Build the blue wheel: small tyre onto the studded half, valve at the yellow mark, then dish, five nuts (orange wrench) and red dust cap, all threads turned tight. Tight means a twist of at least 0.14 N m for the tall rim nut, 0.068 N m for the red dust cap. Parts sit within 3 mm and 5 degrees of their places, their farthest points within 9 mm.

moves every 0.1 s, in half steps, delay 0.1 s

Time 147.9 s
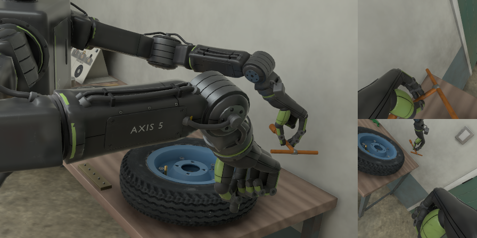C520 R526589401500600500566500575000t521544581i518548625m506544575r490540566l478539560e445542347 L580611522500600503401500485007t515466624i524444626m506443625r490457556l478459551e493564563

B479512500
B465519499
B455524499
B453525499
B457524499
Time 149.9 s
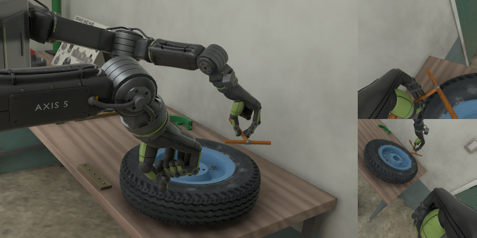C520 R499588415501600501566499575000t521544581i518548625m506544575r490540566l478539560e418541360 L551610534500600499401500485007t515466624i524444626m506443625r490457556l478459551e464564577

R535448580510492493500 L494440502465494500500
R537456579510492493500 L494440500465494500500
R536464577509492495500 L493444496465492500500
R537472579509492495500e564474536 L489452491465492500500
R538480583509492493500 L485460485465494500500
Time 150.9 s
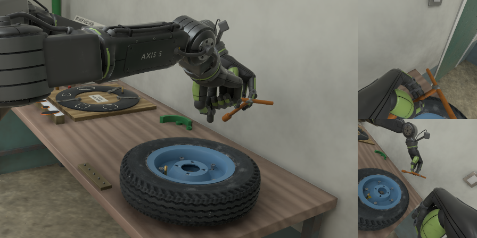C520 R521573459509598517553481583000t521544581i518548625m506544575r490540566l478539560e451532378 L546589524505579438404487476007t514466624i523444625m506443625r490457556l478458551e457569588

R541498586507492494500 L483518476465494500500
R541498586507494494500 L487526485465494500500
R539498587509494495500 L491532490465492500500
R539498587509494495500 L492534492465492500500
R537498581507494494500 L492530492466494499500
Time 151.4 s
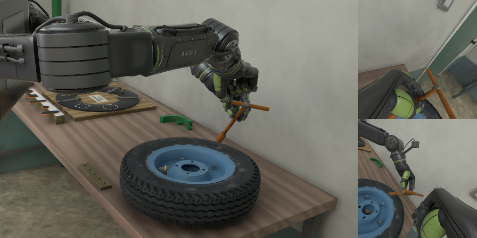C520 R533573483512596524546473585000t521544581i518548625m506544575r490540566l478539560e466533395 L543594517510554417406479475007t514466624i523444625m506443625r490457556l478458551e450581590

R522498550e524506549 L495518495479496500500
R505498517
hold
R495496495502500499500 L495496497
Lt504485495i499508497
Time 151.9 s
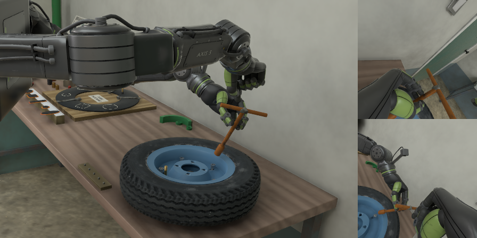C520 R539573495514595527543470585000t521544581i518548625m506544575r490540566l478539560e472534405 L542598516513540409406475476007t514466624i523444625m506443625r490457556l478458551e446587589

L498498501
R498498501
hold
hold
R495496497 L495494497
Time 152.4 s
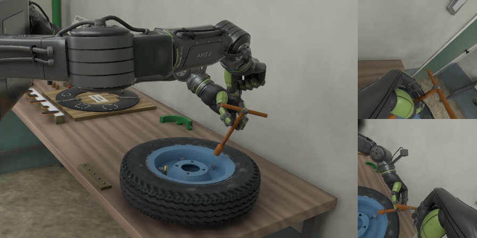C520 R539573494514595528543469585000t521544581i518548625m506544575r490540566l478539560e472535405 L542599516513541409406475475007t514466624i524444625m506443625r490457556l478458551e446587589

hold
L498496499
R498498499
hold
L498504499500498500500
L499518498502496501500
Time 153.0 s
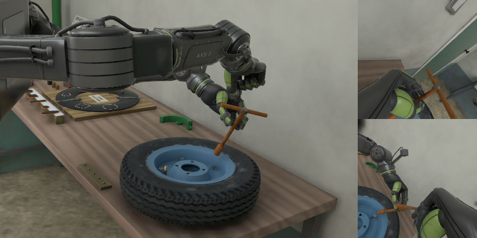C520 R539573494514595528543469585000t521544581i518548625m506544575r490540566l478539560e472535405 L542598516513541410406475475007t514466624i524444625m506443625r490457556l478458551e446587589

L499530498502496501500
L500530500502496501500
L500524500
hold
hold
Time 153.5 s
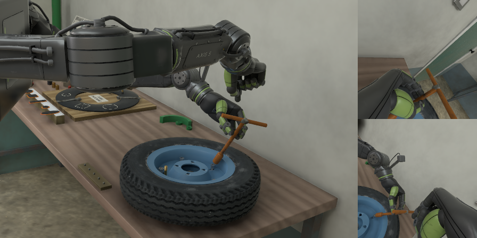C520 R539573494514595528543469585000t521544581i518548625m506544575r490540566l478539560e472535405 L543606516515542411407475472007t515466624i524444625m506443625r490457556l478458551e445590588

hold
hold
L496498499498502501500
L494502500
L494504502
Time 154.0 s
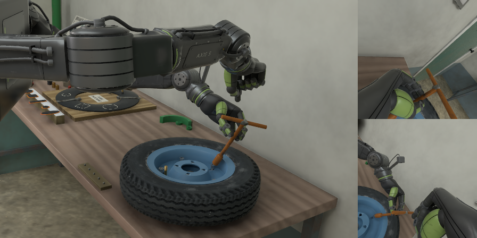C520 R539573494514595528543469585000t521544581i518548625m506544575r490540566l478539560e472535405 L543606516514542410407474473007t515466624i524444625m506443625r490457556l478458551e445590587

L496504501
L496500501
L493498504
L491496507
L491496507
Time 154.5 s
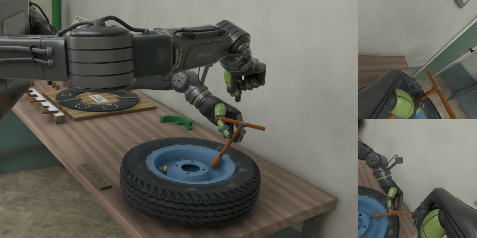C520 R539573494514595528543469585000t521544581i518548625m506544575r490540566l478539560e472535405 L542608516514542410407474473007t515466624i524444625m506443625r490457556l478458551e444590588

L490496507497502497500
L488496510492502494500
L485496515487500489500
L482496518481500485500
L477496521478500479500e465520514
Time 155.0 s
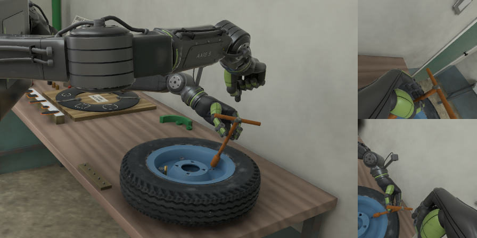C520 R539573494514595528543469585000t521544581i518548625m506544575r490540566l478539560e472535405 L539607519516534407406478476007t515466624i524444625m506443625r490457556l478458551e440592590

L475496524475500478500
L477498523475500478500
L479498522476500480500
L483498515481500483500
L488496510486500487500
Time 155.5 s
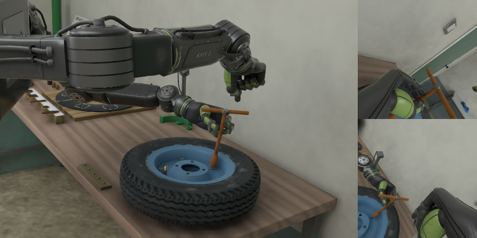C520 R539573494514595528543469585000t521544581i518548625m506544575r490540566l478539560e472535405 L534606525520510403403490479007t515466624i524444625m506443625r490457556l478458551e429601590

L493494504493500491500
hold
L498496499
hold
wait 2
L492500502496500495500
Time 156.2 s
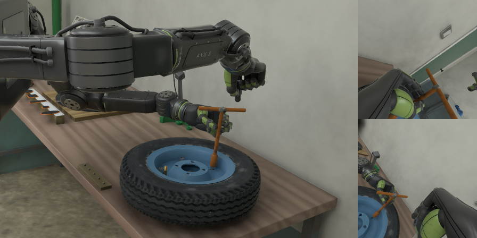C520 R539573494514595528543469585000t521544581i518548625m506544575r490540566l478539560e472535405 L533606526521505402402494479007t515466624i524444625m506443625r490457556l478458551e426606586

L489504505495500491500
L490506503496500493500
L494502502
L498500499
hold
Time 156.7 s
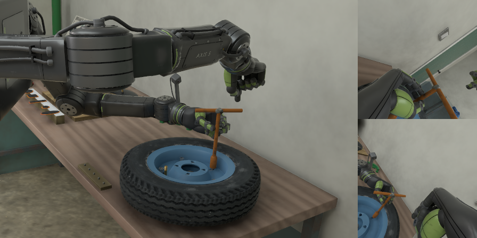C520 R539573494514595528543469585000t521544581i518548625m506544575r490540566l478539560e472535405 L532608527521502402402498479007t515466624i524444625m506443625r490457556l478458551e424609582

hold
hold
L498500501
L498504501t502488497i499506498m500506497
Lt501496499i500502499m500502499
Lt500501500i500499500m500499500
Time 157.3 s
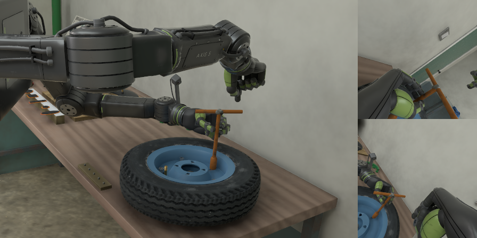C520 R539573494514595528543469585000t521544581i518548625m506544575r490540566l478539560e472535405 L532609527521502402402498479007t515466624i524444625m506444625r490457556l478458551e424610581

Lt500503500i500497500m500497500
Lt500504500i500495500m500495500
Lt501508500i500490500m500490500r500500503l501502503
Lt501505500r500501503l501503505
Lr500502507l500501503
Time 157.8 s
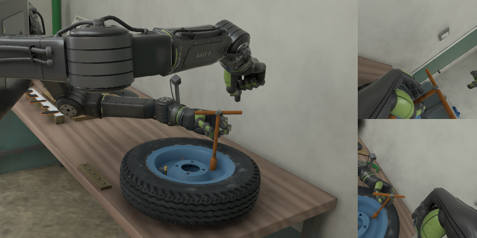C520 R539573494514595528543469585000t521544581i518548625m506544575r490540566l478539560e472535405 L532609527521501402402498479018t514472624i524438625m506438625r490457556l478458551e424610581

Lr500501504l500501505
Lr500500504
Lr499500503l501501504
L495498505
L494498510r500500502
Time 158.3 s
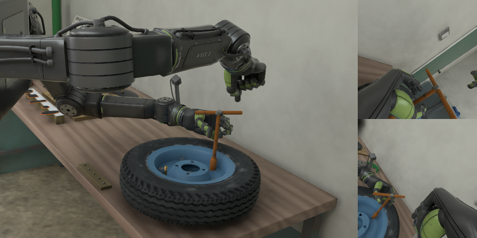C520 R539573494514595528543469585000t521544581i518548625m506544575r490540566l478539560e472535405 L532609527521502402402498479027t515475624i524433625m506432625r490459563l478461558e424610581

L494496510r500500502
hold
Lr500501501
hold
hold
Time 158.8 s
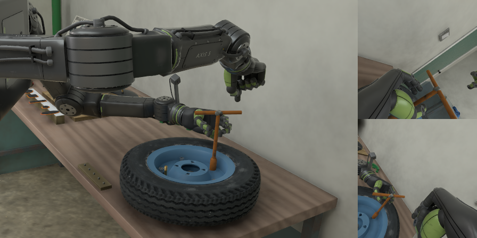C520 R539573494514595528543469585000t521544581i518548625m506544575r490540566l478539560e472535405 L532608529521502402402498479027t515475624i524433625m506432625r490459566l479461559e423610582

hold
Li500499500
Lt500505501i499492502m499506497
Lt500518502i497479502m499517484
Lt500530501i495471501m499522466
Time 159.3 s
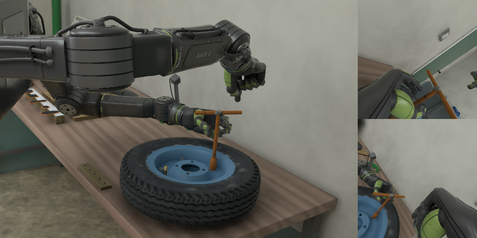C520 R539573494514595528543469585000t521544581i518548625m506544575r490540566l478539560e472535405 L532609529521502402402498479028t515475624i524430626m506433624r490460566l479461559e423610582

Lt500531498i493472497m500518460
Lt500521496i494482496m501505471
Lm501502486
Lt500504499m501501494
Lm500501495
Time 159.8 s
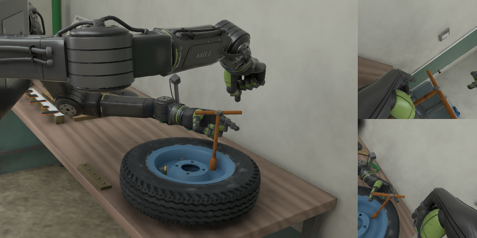C520 R539573494514595528543469585000t521544581i518548625m506544575r490540566l478539560e472535405 L532609529521502402402498479070t515511623i516396624m506456579r490460566l479461559e423610582

hold
hold
R489514528 Lt500486502i500509502
R482532555 L498498499t500485501i499511502
R480540568 L499498496t500487500i500512501
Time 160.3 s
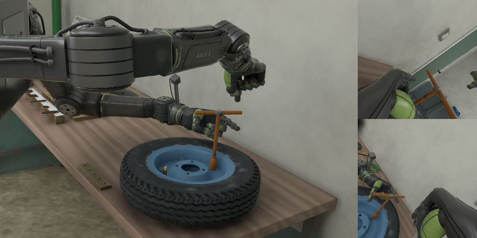C520 R539574496514595528543469585000t521544581i518548625m506544575r490540566l478539560e472535406 L532608528521502402402498479068t515509624i515397624m506457574r490460566l479461559e423610582

R482540563 L500498494501500498500t500492495i500511494
R486542552e513508540 L502496491t500490489i500510491
R488544537e508510529 L502494491t501489484i501512483
R491544521e508520523 L501494489t501490486i501511487
R489544511e506524513 L499496490501500498500t501489492i501510492
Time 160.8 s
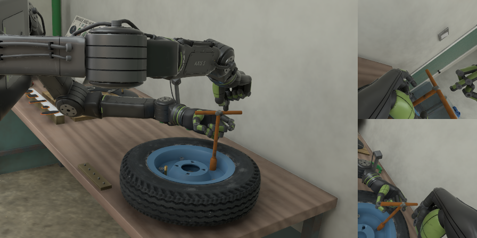C520 R535586511514595527543469585000t521544581i518548625m506544575r490540566l478539560e476537416 L532608527521502402402499479036t516488615i515418616m506457574r490460566l479461559e424610581

R475528507e501502502 L499496490t501490497i501510498
R455510511e498476501 L500496492501502498500t500498499i500501499
R443496526e498450515 Lt500497499i501503499m500500499r500500498l500500499
R441496548e499438542 L498496499t499500500i500503500m500499500r500499500l500500501
R463496567e506462565 Lt500499500m500500501r500499500l500500501
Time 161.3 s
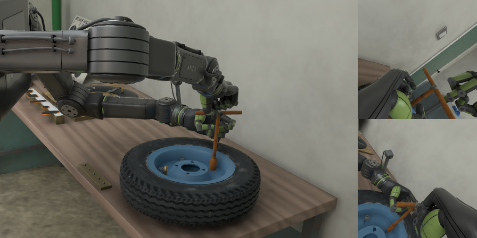C520 R528592516514595527543469585000t521544581i518548625m506544575r490540566l478539560e476533418 L533608525520502402402501480020t517478606i517428607m506457574r490460566l479461559e425610580

R496498576e512506571 Li500501500m500500501r500500501l500500501
R534498567e515550562 Lt501496499i501504498m500500499r500500499l500500499
R562498543i499501500e514574550 Lt501497500i500501500m500500499r500501500l501500500
R573498507e508574529 Lt500498499i500503499r500500499l501500499
R571498472e505562511 Lt500501501i500499501m500500501r500500501l501500500
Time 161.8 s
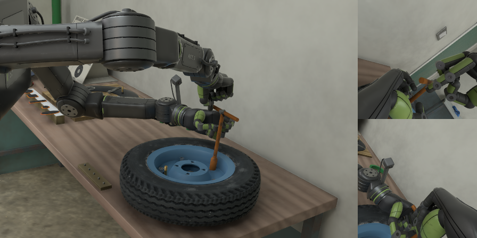C520 R531592533514595527543470585000t521544581i518547624m506544575r490540566l478539560e479536434 L533608526520502402402501480014t517474606i518434607m506456574r490460566l479461559e425610579

R548498441501500498500e499534475 Lt500500501
R522498423i499503501 L497498497i500498501
R485496423i499503501
R452496434i499502501
R430496466
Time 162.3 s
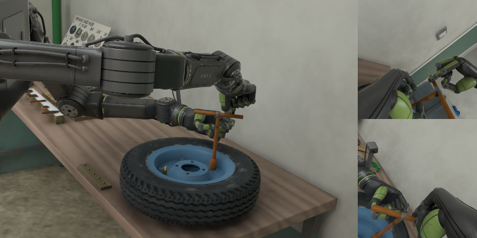C520 R540592519514595528543469585000t521544581i517551625m506544575r490540566l478539560e478544425 L533608525520502402402501480014t517474607i518432608m506456574r490460566l479461559e425610580

R421498499
R427498535i500495499e498438521
R445498563i501494498e504448557
R482498576i500496499e510486574 Lt500502501
R517500574e515528575 Lt500503501
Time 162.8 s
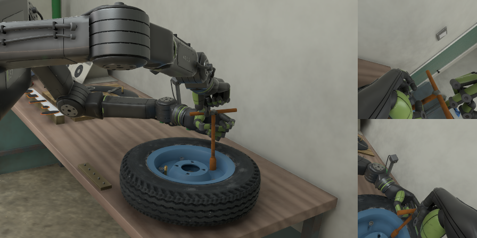C520 R524592521515595528543469585000t521544581i517546624m506544575r490540566l478539560e477529423 L533608526520503402402501480013t517472605i517432608m506456574r490460566l479461559e425610580

R554496551e514562556 Lt500501500
R573496523i500502501e509574539
R572498484i500502501
R559498452i499503501
R531498427i499502501
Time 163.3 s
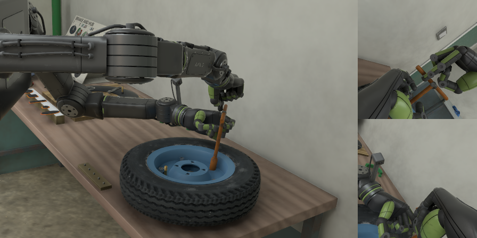C520 R537592531513595527543469585000t521544580i518546624m506544575r490540566l478539560e479542435 L533608525520502402402501480015t517474606i517432608m506456574r490460566l479461559e425610579

R500496419
R464496431
R437498453e485458433
R420498489i500499500e488440464
R421498522
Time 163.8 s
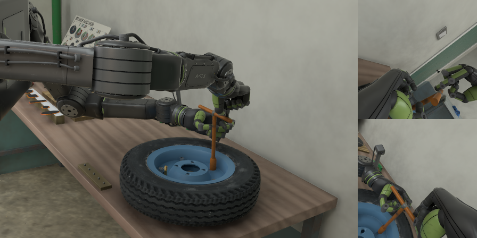C520 R535592515515595528543469585000t521544581i517551625m506544575r490540566l478539560e477540419 L533608525520503402402501480015t517474606i517432608m506456574r490460566l479461559e425610579

R440498554i500498499
R469498573i500498499
R507498577
R541498563
R565498532
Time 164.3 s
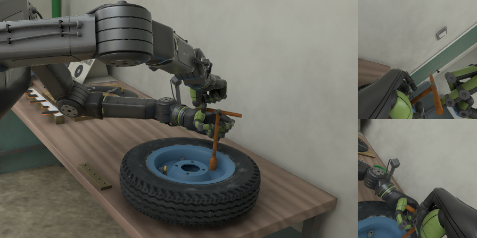C520 R525592528515595527543469585000t521544580i518545624m506544575r490540566l478539560e478532429 L532608525520502402402501480015t517474606i517432608m506456574r490460566l479461559e425610580

R575498500
R566498461
R544498436e498526469
R509496423i499503501
R476496424
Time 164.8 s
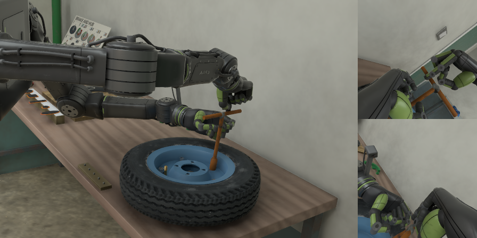C520 R541592526514595528543469585000t521544580i518545624m506544575r490540566l478539560e479545432 L533608525520502402402501480015t517474606i517432608m506456574r490460566l479461559e425610579

R445496445i499504501
R426496473
R420498512i499503501e493442490
R429498543i499504501e500440529
R459498568i499503501e506464559
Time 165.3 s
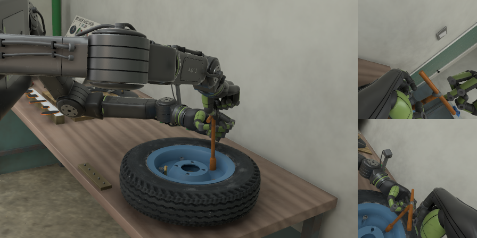C520 R528592515515595528543469585000t521544581i517547624m506544575r490540566l478539560e476536417 L533608525520503402402501480014t517473606i517432608m506456574r490460566l479461559e425610579

R491498579e512502573
R532498568i500502500e513536569
R559496546i500499500e512560557
R574498510i500499500e508570537
R575498477i499503501e504560515
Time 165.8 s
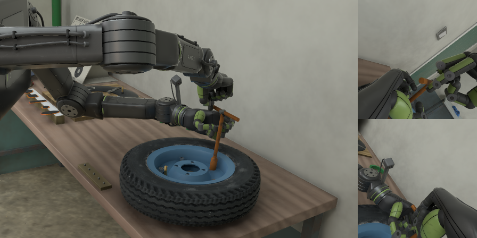C520 R530592532514595527543469585000t521544581i517548624m506544575r490540566l478539560e479537433 L533608525520502402402501480015t517474606i517432608m506456574r490460566l479461559e425610579

R557498443i500499500
R532498420i500501500
R492498411
R453496422
R417494457e484448430
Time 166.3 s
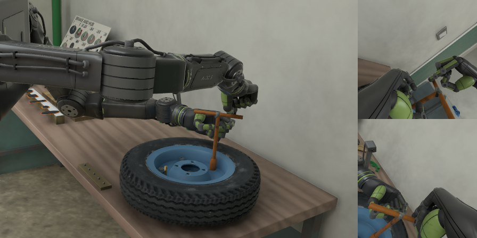C520 R541592518514595528543469585000t521544581i517549625m506544575r490540566l478539560e478546425 L533608525520502402402501480015t517474606i517432608m506456574r490460566l479461559e425610580

R400496491i499503501
R422498512
R455500517i500501501
hold
R494500502501498502500i501497499
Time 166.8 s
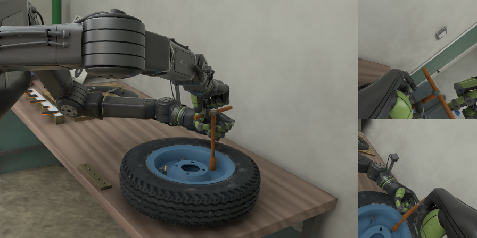C520 R523592515515595527543469585000t521544581i516553626m506544575r490540566l478539560e475532415 L532608525520502402402501480015t517474606i517432608m506456574r490460566l479461559e425610580

Ri501495498
Ri500496499
R496496499i500501500
Ri500501500
Ri500502501
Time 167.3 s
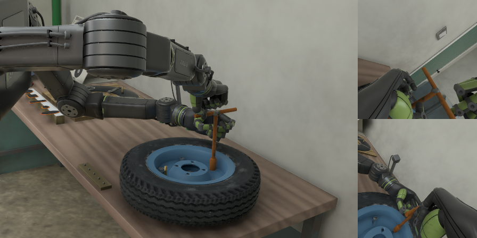C520 R523592515514595528542469585000t521544581i518546624m506544575r490540566l478539560e475533415 L533608525520502402402501480015t517474606i517432608m506456574r490460566l479461559e425610579

Ri499500500
hold
R496498499i500501500
R490498507
R484498517i500500501
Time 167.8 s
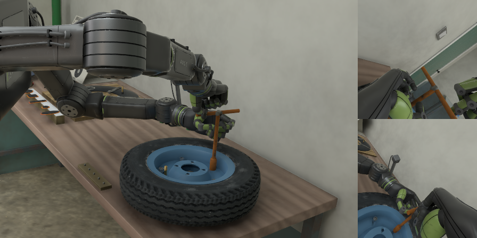C520 R523592515514595528542469585000t521544581i517547624m506544575r490540566l478539560e475533415 L533608525520502402402501480015t517474606i517432608m506456574r490460566l479461559e425610579

R486498516
hold
Ri499500500
Ri500501500
hold
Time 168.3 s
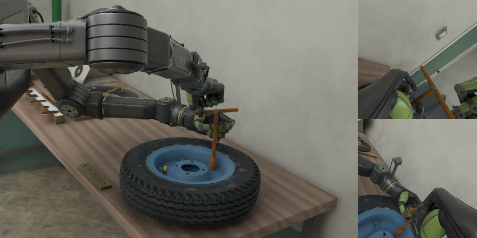C520 R521592518514595528542469585000t521544580i517547624m506544575r490540566l478539560e476531418 L533608525520502402402501480015t517474606i517432608m506456574r490460566l479461559e425610579

hold
Ri500499500
Ri500501500
Ri499500500
R495498497i500501500
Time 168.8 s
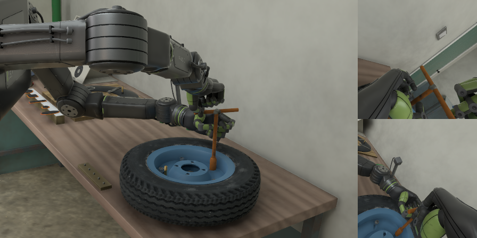C520 R521592518514595528542469585000t521544581i517547624m506544575r490540566l478539560e476531418 L533608525520502402402501480015t517474606i517432608m506456574r490460566l479461559e425610579

hold
Ri500502501
hold
R494498510
R490498532e504490530
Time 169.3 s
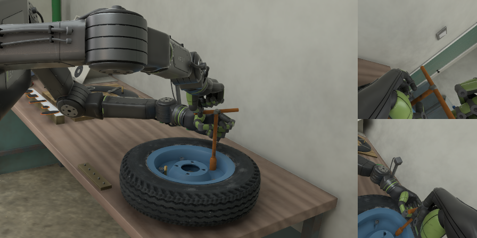C520 R521592518514595528542469585000t521544580i518547624m506544575r490540566l478539560e476531417 L533608525520502402402501480015t517474606i517432608m506456574r490460566l479461559e425610579

R488498539
R490498524
Ri499501500
hold
hold
